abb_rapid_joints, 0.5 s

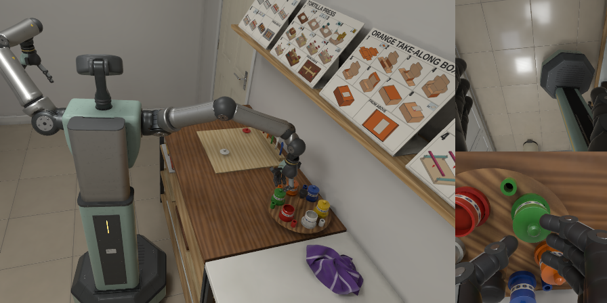R joints 40 137 -110 61 -46 60 16, -170 -798 142, 7 0 -100, 96 28 7, 30, tips 0 -23 145, 23 18 146, 0 24 147, -23 18 145. L joints -18 147 21 87 -84 53 -159, 490 413 319, 0 0 -100, 0 -100 0, 126, tips 0 76 145, 23 -74 147, 0 -74 147, -23 -74 147. Torso joints 685. Base. Camera -1219 -258 1104, 79 -19 -58, -15 -98 12
T_ROB_R: MoveAbsJ [40.1,137.1,-110.5,61.4,-46.0,60.1,15.8], vmax, fine, tool0;
T_ROB_R: g_MoveTo 29.6;
T_ROB_R: Set_thumb [0.0,-23.4,144.7];
T_ROB_R: Set_index [23.0,17.8,145.6];
T_ROB_R: Set_middle [0.0,23.9,146.6];
T_ROB_R: Set_ring [-23.0,17.6,145.3];
T_ROB_L: MoveAbsJ [-18.2,146.8,21.2,87.5,-83.6,53.1,-158.6], vmax, fine, tool0;
T_ROB_L: g_MoveTo 126.1;
T_ROB_L: Set_thumb [0.0,75.7,144.9];
T_ROB_L: Set_index [23.0,-74.1,146.5];
T_ROB_L: Set_middle [0.0,-74.1,146.5];
T_ROB_L: Set_ring [-23.0,-74.1,146.5];
Set_torso [685.1];
Set_base [0.0,0.0,0.0];

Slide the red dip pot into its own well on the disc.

T_ROB_R: MoveAbsJ [41.9,132.6,-125.3,49.5,-35.1,69.5,1.3], vmax, fine, tool0;
T_ROB_R: g_MoveTo 51.0;
T_ROB_R: Set_thumb [0.0,-35.4,145.0];
T_ROB_R: Set_index [23.0,33.3,146.5];
T_ROB_R: Set_middle [0.0,35.4,146.4];
T_ROB_R: Set_ring [-23.0,33.1,146.2];
